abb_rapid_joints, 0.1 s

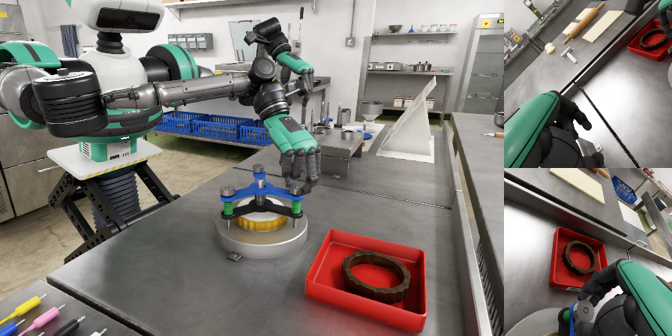R joints 100 12 -83 73 -129 87 -104, 650 2 125, 0 1 -100, 96 -28 -1, 22, tips 13 25 124, 24 61 126, 3 63 126, -10 43 56, -22 42 51. L joints 58 66 -16 125 67 -94 35, 489 283 237, 7 -1 -100, -100 6 -7, 20, tips 15 -23 124, 15 -71 126, 6 -44 74, -10 -41 66, -22 -39 59. Torso joints 183. Base. Camera 905 -506 369, -55 76 -35, 81 58 0
T_ROB_R: MoveAbsJ [99.8,12.2,-82.7,73.1,-129.4,87.0,-103.8], vmax, fine, tool0;
T_ROB_R: g_MoveTo 22.5;
T_ROB_R: Set_thumb [13.2,24.9,124.1];
T_ROB_R: Set_index [23.6,61.2,125.9];
T_ROB_R: Set_middle [3.1,63.5,125.9];
T_ROB_R: Set_ring [-10.0,42.8,55.6];
T_ROB_R: Set_little [-21.9,41.7,50.6];
T_ROB_L: MoveAbsJ [57.9,66.0,-15.5,124.7,67.0,-94.5,35.3], vmax, fine, tool0;
T_ROB_L: g_MoveTo 20.0;
T_ROB_L: Set_thumb [14.8,-22.7,124.1];
T_ROB_L: Set_index [15.4,-71.4,125.7];
T_ROB_L: Set_middle [6.3,-43.8,74.1];
T_ROB_L: Set_ring [-10.0,-40.5,65.6];
T_ROB_L: Set_little [-21.7,-39.4,59.2];
Set_torso [182.7];
Set_base [0.0,0.0,0.0];

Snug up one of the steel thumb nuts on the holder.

T_ROB_R: MoveAbsJ [99.9,12.0,-82.7,72.8,-129.3,87.1,-103.8], vmax, fine, tool0;
T_ROB_R: g_MoveTo 24.5;
T_ROB_R: Set_thumb [14.2,23.9,124.1];
T_ROB_R: Set_index [23.6,63.2,125.9];
T_ROB_R: Set_middle [3.1,65.5,125.9];
T_ROB_R: Set_ring [-10.2,42.7,55.5];
T_ROB_R: Set_little [-21.5,41.5,51.0];
T_ROB_L: g_MoveTo 19.5;
T_ROB_L: Set_thumb [15.0,-23.5,124.3];
T_ROB_L: Set_index [14.5,-71.8,125.6];
T_ROB_L: Set_middle [6.3,-44.0,74.3];
T_ROB_L: Set_ring [-10.1,-40.5,65.7];
T_ROB_L: Set_little [-21.4,-39.3,58.6];
Set_base [0.0,0.1,0.0];
